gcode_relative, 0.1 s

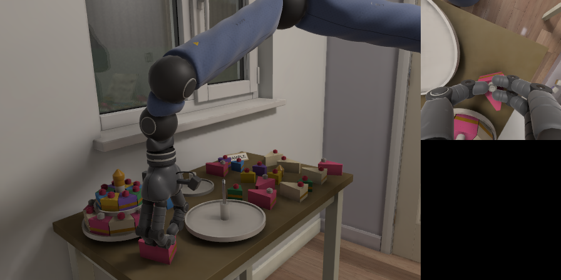R 856 157 44, 0 1 -100, 22 98 1, 5, tips 0 -16 159, 15 11 160, -15 13 160. Base. Camera 595 790 441, 23 -94 -25, -97 -23 -4

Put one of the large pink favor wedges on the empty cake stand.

G91 G1 X-2.2 Y-1.2 Z9.6 A0.0 B0.0 C0.0 S0.0
M100 (middle) 0.0 -1.2 -0.8
